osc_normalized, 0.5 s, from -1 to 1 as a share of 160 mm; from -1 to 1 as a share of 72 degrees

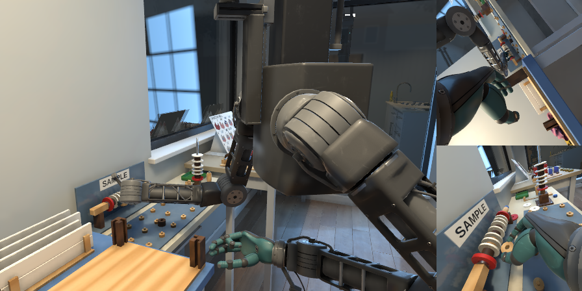R 512 -437 85, 62 -48 -62, -60 -80 1, 14, tips 15 27 124, 16 68 125, 6 44 65, -10 41 58. L 188 42 129, 97 23 -2, -23 97 -1, 45, tips 15 -17 124, 24 -77 126, 7 -77 125, -10 -40 66. Base. Camera 262 689 557, -11 -97 -22, -99 11 0

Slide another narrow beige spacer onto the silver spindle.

[-0.279, -0.433, 0.523, 0.014, 0.053, 0.258, 1.00, 0.000, 0.000, 0.000, 0.000, 0.000, 0.000, 0.000, 0.007, -0.013, 0.000, 0.014, -0.012, 0.000, 0.000, 0.000, 0.000, 0.000, 0.000, 0.06, 0.000, 0.000, 0.000, 0.000, 0.000, 0.000, 0.000, 0.000, 0.000, 0.000, 0.000, 0.000, 0.000, 0.000, 0.000]
